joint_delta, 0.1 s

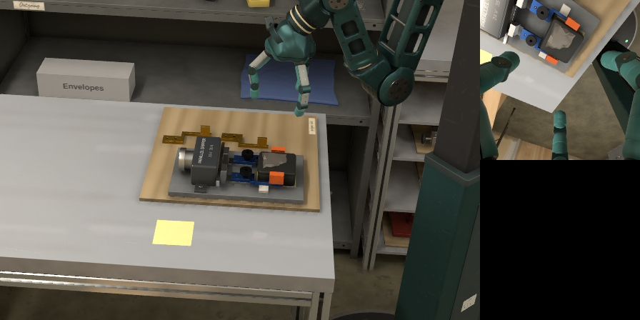R joints -77 6 146 -19 -113 -166, 181 280 1124, 1 4 -100, -66 -75 -4, 103, tips 0 -60 152, 52 30 153, -52 30 152. Torso joints 835. Base. Camera -881 1231 1925, 65 -51 -56, -60 -80 3

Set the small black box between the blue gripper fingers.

done
